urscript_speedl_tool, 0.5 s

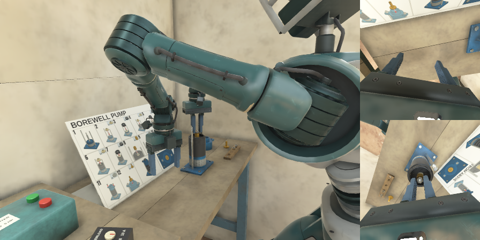R 64 242 885, 0 100 2, -96 0 -29, 19. L -57 310 675, -1 100 1, 81 0 58, 82. Base. Camera 410, -1 22 98, 100 3 0

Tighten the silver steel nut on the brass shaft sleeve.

speedl(in_tool([0.000, 0.000, 0.000, 0.00, 0.00, -2.01]), a=5) # right
rq_move(211) # right
speedl(in_tool([0.000, 0.000, 0.000, 0.00, 0.00, 0.00]), a=5) # left
rq_move(66) # left
set_base([0.000, 0.000, 0.000])
